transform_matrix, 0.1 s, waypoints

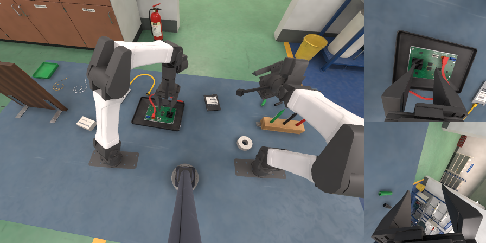R 410 -292 980, 84 -9 -54, 52 45 73, 75. L 285 107 908, -24 9 -97, 11 99 7, 47. Camera -94 4 1478, 49 3 -87, 7 -100 0
right matrix: -0.170 0.518 0.838 0.410 0.890 0.446 -0.095 -0.292 -0.423 0.730 -0.537 0.980; gripper: 0.075
left matrix: -0.964 0.107 -0.244 0.285 0.086 0.992 0.094 0.107 0.252 0.069 -0.965 0.908; gripper: 0.047

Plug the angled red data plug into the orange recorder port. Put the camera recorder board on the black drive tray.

right matrix: -0.167 0.513 0.842 0.410 0.890 0.446 -0.094 -0.292 -0.424 0.734 -0.531 0.980
left matrix: -0.957 0.098 -0.272 0.288 0.076 0.993 0.092 0.116 0.279 0.067 -0.958 0.923; gripper: 0.071
